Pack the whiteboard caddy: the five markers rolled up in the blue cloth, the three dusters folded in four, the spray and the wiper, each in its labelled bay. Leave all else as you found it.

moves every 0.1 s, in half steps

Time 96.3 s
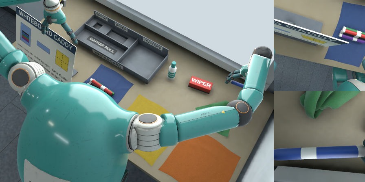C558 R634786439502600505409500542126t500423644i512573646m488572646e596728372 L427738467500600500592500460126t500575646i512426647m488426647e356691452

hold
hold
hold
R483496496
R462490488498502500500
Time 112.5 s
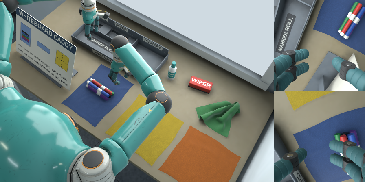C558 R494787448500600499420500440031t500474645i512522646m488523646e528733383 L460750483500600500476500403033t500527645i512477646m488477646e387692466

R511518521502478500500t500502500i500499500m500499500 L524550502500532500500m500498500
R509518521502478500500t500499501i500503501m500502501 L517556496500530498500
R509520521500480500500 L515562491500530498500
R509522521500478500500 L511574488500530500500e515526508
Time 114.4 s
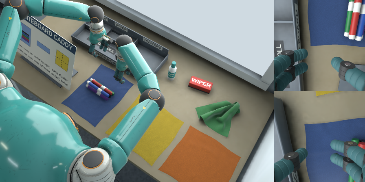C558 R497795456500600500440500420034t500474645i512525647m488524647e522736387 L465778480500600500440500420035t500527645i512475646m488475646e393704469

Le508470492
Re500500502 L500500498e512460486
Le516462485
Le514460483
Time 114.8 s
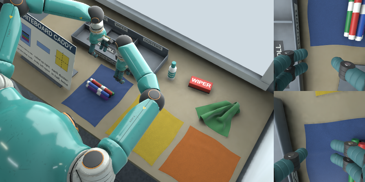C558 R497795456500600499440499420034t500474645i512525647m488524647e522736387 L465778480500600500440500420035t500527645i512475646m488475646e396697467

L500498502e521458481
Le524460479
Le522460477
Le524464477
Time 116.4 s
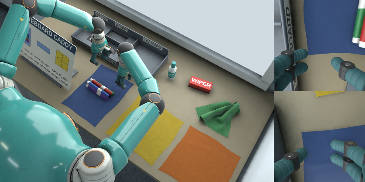C558 R499806455500600500440500420034t500474645i512525647m488524647e523742386 L466795480500600500440500420035t500527645i512475646m488475646e405697465

R500520500 L500552498
R500516502 L500548500
R500512500 L500542500e501538511
R500512498 L500534500
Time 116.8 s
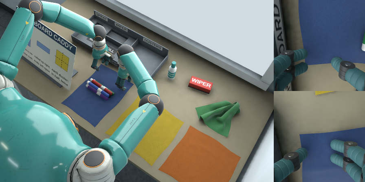C558 R499809455500600500440499420034t500474645i512525647m488524647e522744386 L466806480500600500440500420035t500527645i512475646m488475646e407704467

R500510500 L500528500
R500508500 L500520500
R500506500 L500516500
R500504500 L500510500
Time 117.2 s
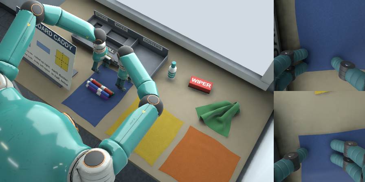C558 R499811455500600500440500420034t500474645i512525647m488524647e522744386 L466811480500600500440500420035t500527645i512475646m488475646e408708467

Rm500501500 L500506500
hold
Li500500501
Lm500499501
Lt500499500
Rt500504500i500496500m500497500 L499504498t500496500i500503501m500503501
R499504498t500505500i500495500m500495500 L497504495t500495500i500504500m500504500
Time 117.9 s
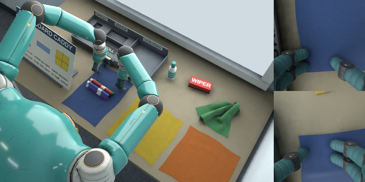C558 R499811455500600500440500420031t500475645i512523647m488524646e522744386 L466811480500600501440501420031t500524645i512477647m488477647e408708467

R497504495i500495500 L495506495498500501500i500505500m500505500
R498504493500500500500t500505500i500495500m500495500 L493506494t500495500i500505500m500505500
R497504495t500504500i500495500m500495500 L493504494t500496500i500504500m500504500
R497504495t500504500i500495500m500496500 L493504494t500496500i500504500m500504500
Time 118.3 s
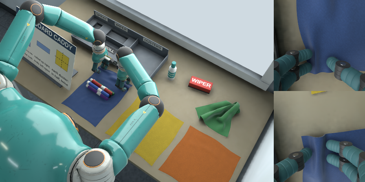C558 R498811454500600500440500420020t500481645i512517646m488518646e523745385 L465811479500600500440500420020t500519645i512482646m488482646e407707467

R497504495t500504500i500495500m500496500 L495504495t500496500i500504500m500504500
R498504493t500504500i500495500m500496500 L495504495t500496500i500504500
R498504493t500504500i500495500m500496500 L493504494t500496501i500504501m500503501
R497504495t500504500i500495500m500496500 L493504494t500496501i500503501m500503501
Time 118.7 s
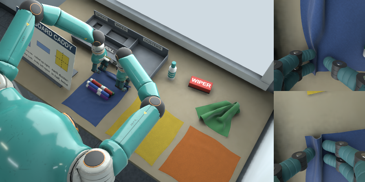C558 R497811453500600500440500420010t500486645i512512646m488513646e523745384 L464811478500600500440500420011t500514646i512487646m488486646e407707467

R497504495t500504500i500495500m500496500 L493504496t500495500i500504500m500504500
R495504495t500504500i500495500m500496500 L493504496t500494500i500505500m500505500
R497504495t500504500i500495500m500496500 L495504495t500494499i500505500m500505500
R499504496i500496500m500496500 L497504497t500495500
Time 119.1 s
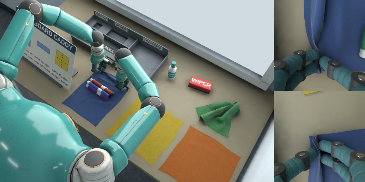C558 R496811452500600500440500420000t500491645i512506646m488508646e524745384 L464811477500600500440500420000t500508646i512492646m488491646e406706467

Rt500503500i500496500m500496500 Lt500495500i500505500m500504500
Rt500504500i500495500m500496500 Lt500495500i500505500m500504500
Rt500504500i500495500m500496500 Lt500494499i500505500m500505500
Rt500499500i500499500m500495500 Lt500499499i500506500m500506500
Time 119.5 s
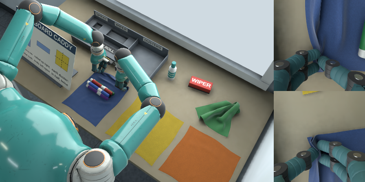C558 R496811451500600500440500420000t500491646i512505648m488505647e524745384 L464810476500600500440500420000t500506647i512493648m488493647e406706467

Ri500499499m500494500 Li500502499m500506499
Rt500511495i500491495m500493496 Lt500491496i500506497m500506497
Rt500521490i500483492m500487492 Lt500480491i500513494m500512494
Rt500528484i500478488m500482488 Lt500472484i500519490m500518490
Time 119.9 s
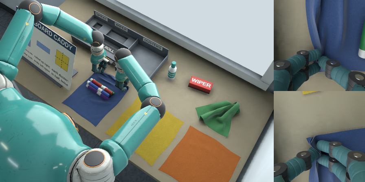C558 R496811452500600500440500420000t500492645i512504647m488503646e524745384 L464810476500600500440500420000t500506646i512495647m488495647e406706467

Rm500481489 Lt500471482i500521488m500521488
hold
hold
hold
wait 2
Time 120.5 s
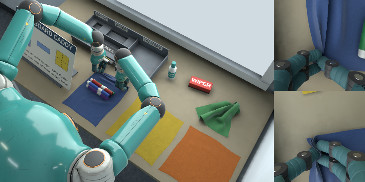C558 R496811451500600500440500420000t500492645i512504647m488503646e524745384 L464811476500600500440500420000t500506646i512495647m488495647e406706467

hold
hold
hold
hold
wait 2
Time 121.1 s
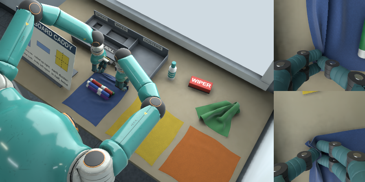C558 R496811451500600500440500420000t500492645i512504647m488503646e524745384 L464811476500600500440500420000t500506646i512495647m488495647e406706467

hold
hold
hold
hold
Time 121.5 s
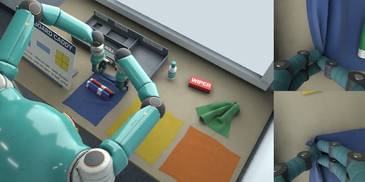C558 R496811451500600500440500420000t500492645i512504647m488503646e524745384 L464811476500600500440500420000t500506646i512495647m488495647e406706467

hold
hold
hold
hold
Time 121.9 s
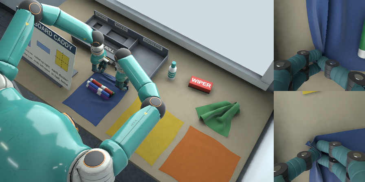C558 R496811451500600500440500420000t500492645i512504647m488503646e524745384 L464811476500600500440500420000t500506646i512495647m488495647e406706467

hold
hold
hold
hold
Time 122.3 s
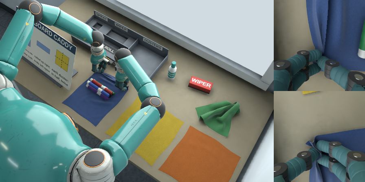C558 R496811451500600500440500420000t500492645i512504647m488503646e524745384 L464811476500600500440500420000t500506646i512495647m488495647e406706467

hold
hold
hold
hold
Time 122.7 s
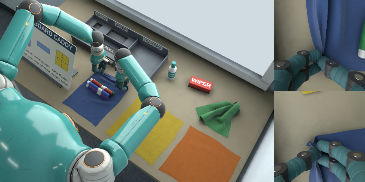C558 R496811451500600500440500420000t500492645i512504647m488503646e524745384 L464811476500600500440500420000t500506646i512495647m488495647e406706467

hold
hold
hold
hold
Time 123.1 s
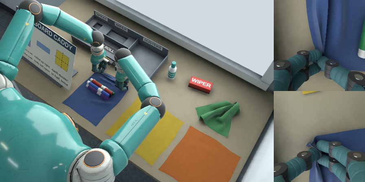C558 R496811451500600500440500420000t500492645i512504647m488503646e524745384 L464811476500600500440500420000t500506646i512495647m488495647e406706467

hold
hold
hold
hold
hold
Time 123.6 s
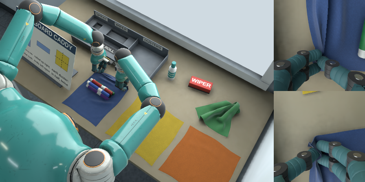C558 R496811452500600500440500420000t500492645i512504647m488503646e524745384 L464811476500600500440500420000t500506646i512495647m488495647e406706467

hold
hold
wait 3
R502502499 L498502501
R500498498e502490500 L498500501
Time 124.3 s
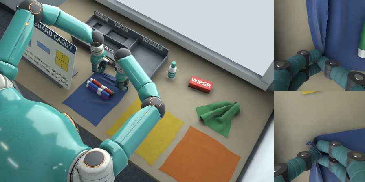C558 R496811451500600500440500420000t500492645i512504647m488503646e524745384 L464811476500600500440500420000t500506646i512495647m488495647e406706467

R500492498 L496494499
R499486496 L495488497
R498486493504500501500 L495484497506500501500
R498484493510500502500 L495484495510500502500
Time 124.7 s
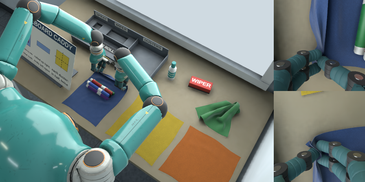C558 R495808451500600502440501420000t500492645i512504647m488503646e526743383 L463808476499600503440502420000t500505646i512495647m488496647e405704467

R496484491514500503500 L494484490512500503500e497480495
R496482491514498503500 L494482490514500503500e499484496
R494484490512498503500 L494486490514500503500m500520489e503484495
R496488493510500502500 L496490493510500502500
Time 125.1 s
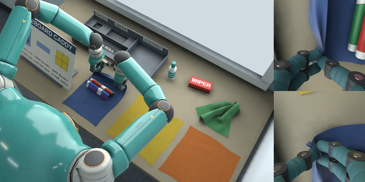C558 R494804449498599512441508420000t500492645i512504647m488503646e531742379 L462804474498599512440508420000t500505646i512495647m488496646e405699466

L497496497
L498498500502500500500
R500500500
hold
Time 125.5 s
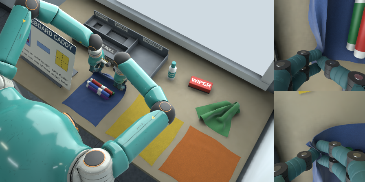C558 R494804449497599513440509420000t500492645i512504647m488503646e532742378 L461804473497599513440509420000t500505646i512495647m488496646e406698465

hold
hold
hold
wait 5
R499496496504500501500 L499496498504500501500
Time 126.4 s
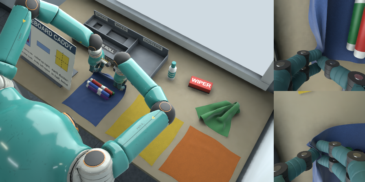C558 R494804449497599513440509420000t500492645i512504647m488503646e532742378 L461804473497599513440509420000t500505646i512495647m488496646e406698465

R498492493508500500500 L495490495508500500500e496494499
R496486491513500499500 L493486488512498501500e490490500
R491484487516498500500 L491486487515498499500e495486497
R491484485517498498500 L489484487516498500500e501486494
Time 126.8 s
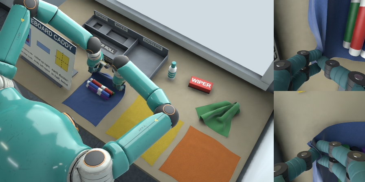C558 R493801447497598522441516421000t500492645i512504647m488503646e536742374 L460801472497598522441516421000t500505646i512495647m488496646e405696465

R492486484517498498500 L489486485518498500500e501490496
R492488484516498500500 L489488485519498498500e503494497
R490490483517498498500 L487490485517498498500e503494497
R488490483517498496500 L487490485517498498500e505490495
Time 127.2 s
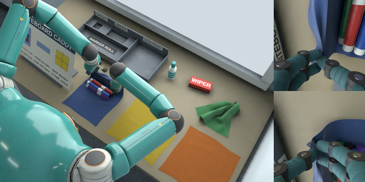C558 R490798444498594534443527423000t500492645i512504647m488503646e540742369 L458798468498594535443527423000t500505646i512495647m488496646e405694464

R488492481517498498500 L486494482517498496500
R488494481517498498500 L486496482517498496500
R489496479517498496500 L486498482517498498500
R488498481518498494500 L484500482517498496500
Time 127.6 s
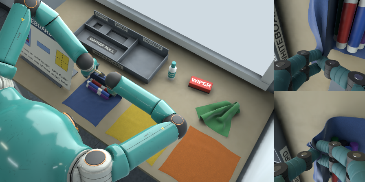C558 R488797440500589546445539426000t500492645i512504647m488503646e543744365 L455796465500588547445539426000t500505646i512495647m488496646e408693462

R488504481516498494500 L484504482516498494500
R487508478515498491500 L482508481514498493500
R487508478515498491500 L482510481514498493500
R487510478515500491500 L482512481515498491500
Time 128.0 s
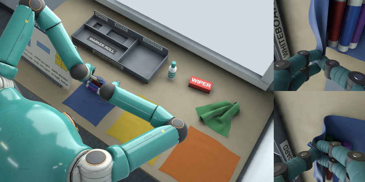C558 R484798436504582557449550431000t500492645i512504647m488503646e543747362 L452797461505582557448550431000t500505646i512495647m488496646e412695462

R486512480515500491500 L484514482515500491500
R486514480515500489500 L482516483515500491500
R488516481513500491500 L483518484513500491500e532528494
R489514485510500492500 L487516486510500494500e531526491
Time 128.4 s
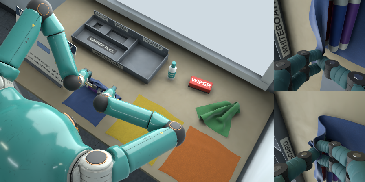C558 R482801432510576565452561436000t500492645i512504647m488503646e542753362 L449800457511575565453561437000t500505646i512495647m488496646e418700461

R493510488508500494500 L490512491507498498500
L495508497504498499500
L496506501502500500500
hold
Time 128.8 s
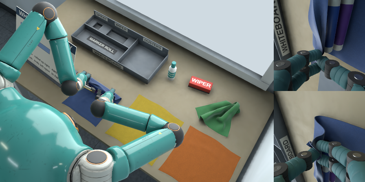C558 R481802431512573567454564438000t500492645i512504647m488503646e541755362 L448801455512573567454564439000t500505646i512495647m488496646e421703461

hold
hold
hold
hold
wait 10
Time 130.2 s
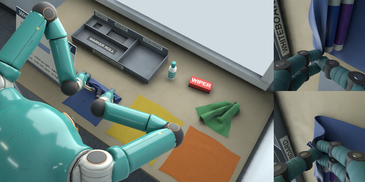C558 R481802431512573567454564438000t500492645i512504647m488503646e541755362 L448802455513573567454565439000t500505646i512495647m488496646e421703461

hold
hold
hold
hold
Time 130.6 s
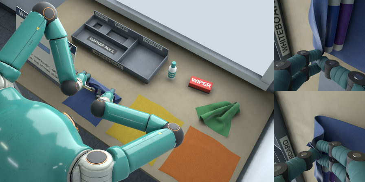C558 R481802431512573567454564438000t500492645i512504647m488503646e541755362 L448802455513573567454565439000t500505646i512495647m488496646e421703461

hold
hold
hold
hold
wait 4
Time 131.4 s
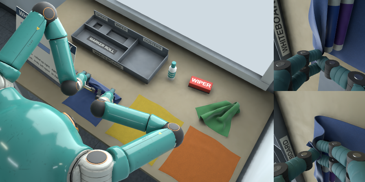C558 R481802431512573567454564438000t500492645i512504647m488503646e541755362 L448802455513573567454565439000t500505646i512495647m488496646e421703461

hold
hold
hold
hold
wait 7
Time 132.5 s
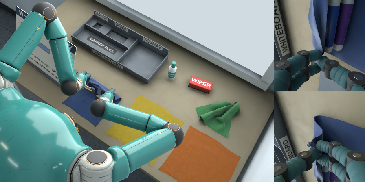C558 R481802431512573567454564438000t500492645i512504647m488503646e541755362 L448802455513573567454565439000t500505646i512495647m488496646e421703461

hold
hold
hold
hold
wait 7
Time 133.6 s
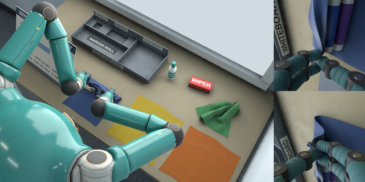C558 R481802431512573567454564438000t500492645i512504647m488503646e541755362 L448802455513573567454565439000t500505646i512495647m488496646e421703461

hold
hold
hold
hold
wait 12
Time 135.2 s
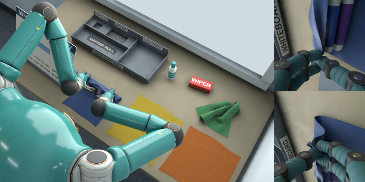C558 R481802431512573567454564438000t500492645i512504647m488503646e541755362 L448802455513573567454565439000t500505646i512495647m488496646e421703461

hold
hold
hold
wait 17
R499504496505500497500 L496504499502500499500
